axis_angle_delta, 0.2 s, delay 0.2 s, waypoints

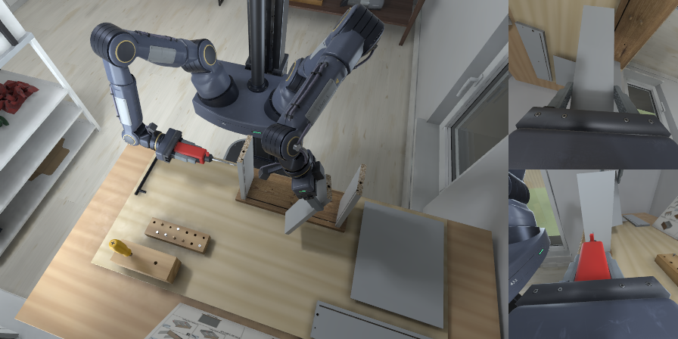R 384 -96 135, -1 98 -17, 100 1 2, 42. L 478 327 274, -3 50 -87, -97 -21 -9, 76. Base. Camera 856 282 988, -48 -17 -86, -31 95 -2

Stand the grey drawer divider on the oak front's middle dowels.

right position: 0.0 0.0 0.1; rotation: 0.90 -0.05 -0.43 0.1; gripper: 3.2
left position: -5.7 -5.5 1.4; rotation: 0.81 0.33 -0.48 17.0; gripper: 6.6
base: 0.0 0.0 0.0
